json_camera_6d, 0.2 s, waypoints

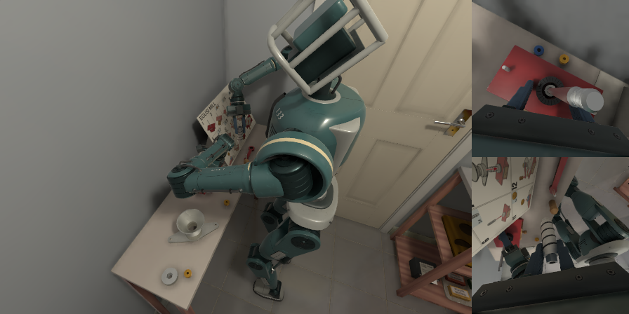R 21 -125 1043, 10 98 16, 99 -12 12, 26. L -145 64 1030, -49 59 64, 12 -69 72, 66. Base. Camera 839, 0 -72 -69
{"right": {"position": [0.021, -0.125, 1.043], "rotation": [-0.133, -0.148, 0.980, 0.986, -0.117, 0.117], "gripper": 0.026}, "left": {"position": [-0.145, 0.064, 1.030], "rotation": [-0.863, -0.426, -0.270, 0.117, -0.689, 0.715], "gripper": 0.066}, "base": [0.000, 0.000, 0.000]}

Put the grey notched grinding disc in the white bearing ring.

{"right": {"position": [0.021, -0.125, 1.042], "rotation": [-0.133, -0.148, 0.980, 0.986, -0.117, 0.117], "gripper": 0.018}, "left": {"position": [-0.132, 0.060, 1.002], "rotation": [-0.862, -0.410, -0.297, 0.082, -0.692, 0.717], "gripper": 0.066}, "base": [0.000, 0.000, 0.000]}
